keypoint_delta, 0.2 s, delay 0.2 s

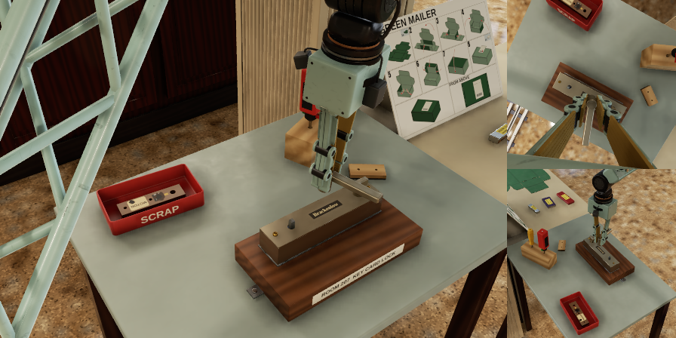R 129 604 734, -6 100 2, 59 2 81, 22. Base. Camera 778, 0 63 78, 100 0 0

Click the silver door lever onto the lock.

R432519456525502517508501472 B500500500
